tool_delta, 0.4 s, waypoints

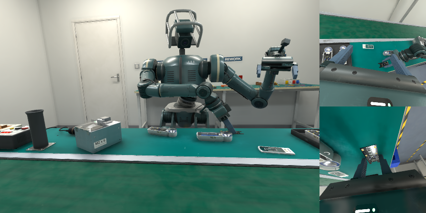R 302 244 676, 55 84 -7, 14 -1 99, 35. L 474 17 674, -46 48 -74, -87 -8 49, 110. Base. Camera 1019, -1 19 98, 100 4 0

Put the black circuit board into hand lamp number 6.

R486493456500500500494 L500500500
